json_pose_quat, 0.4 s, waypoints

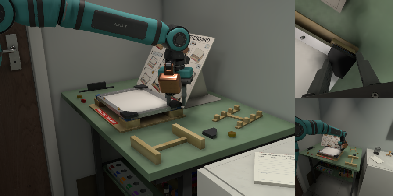R 767 -204 855, 0 0 -100, 63 -77 0, 42. Base. Camera 58 -1116 1258, 52 80 -32, 83 -56 -5
{"arm": {"position": [0.767, -0.204, 0.855], "rotation": [0.001, 0.942, 0.336, 0.001], "gripper": 0.042}, "base": [0.000, 0.000, 0.000]}

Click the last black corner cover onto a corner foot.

{"arm": {"position": [0.767, -0.204, 0.859], "gripper": 0.057}}
